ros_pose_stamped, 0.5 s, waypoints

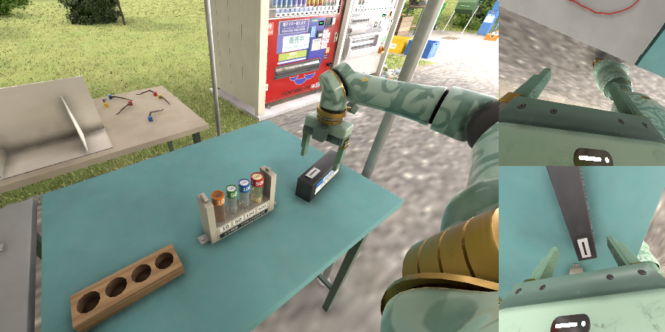R 414 -571 117, 1 1 -100, -100 -5 -1, 90. L 337 459 323, 0 0 -100, 0 -100 0, 110. Base. Head -44 38. Camera 166 -60 499, 57 -55 -61, -69 -72 0
right_pose: {position: {x: 0.4137, y: -0.5706, z: 0.1166}, orientation: {x: -0.724, y: 0.690, z: -0.001, w: 0.009}}
right_gripper: {position: 0.0897}
left_pose: {position: {x: 0.3372, y: 0.4594, z: 0.3233}, orientation: {x: 1.000, y: 0.000, z: 0.000, w: 0.000}}
left_gripper: {position: 0.1100}
base: {forward: 0.0000, left: 0.0000, turn_left: 0.000}
head: {pan: -0.762, tilt: 0.656}

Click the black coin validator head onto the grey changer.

right_pose: {position: {x: 0.4158, y: -0.6071, z: 0.0327}, orientation: {x: -0.727, y: 0.686, z: -0.001, w: 0.005}}
left_pose: {position: {x: 0.3376, y: 0.4596, z: 0.3231}, orientation: {x: 1.000, y: 0.000, z: 0.000, w: 0.000}}
base: {forward: 0.0000, left: 0.0001, turn_left: 0.000}
head: {pan: -0.761, tilt: 0.656}
